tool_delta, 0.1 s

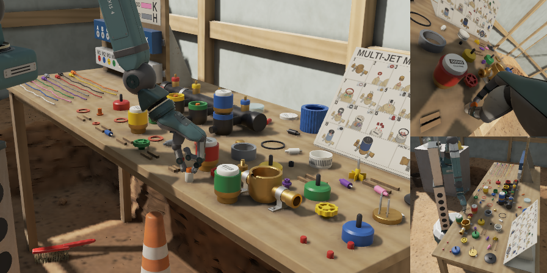R -33 468 1166, 0 100 0, 94 0 -33, 3, tips 15 32 124, 16 57 125, 7 44 73. Base. Camera 504, 0 32 95, 100 -1 0

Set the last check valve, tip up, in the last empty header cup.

R500500493500500500497t501509497i501493498m500500497 B500500500
